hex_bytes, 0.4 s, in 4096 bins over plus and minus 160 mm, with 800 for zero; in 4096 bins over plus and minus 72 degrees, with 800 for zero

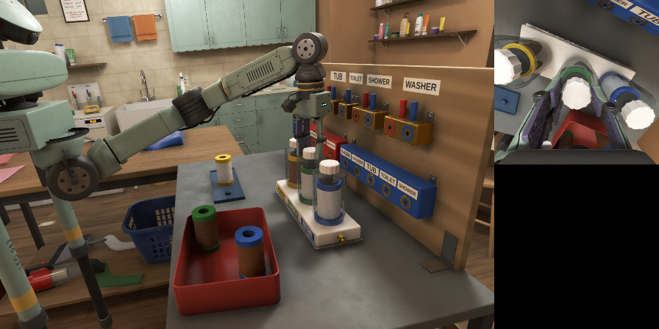R 146 248 728, 0 100 0, 54 0 -84, 42. Base. Camera 435, -3 35 94, 100 9 0

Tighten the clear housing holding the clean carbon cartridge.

7F68038048027FC931B96800800800
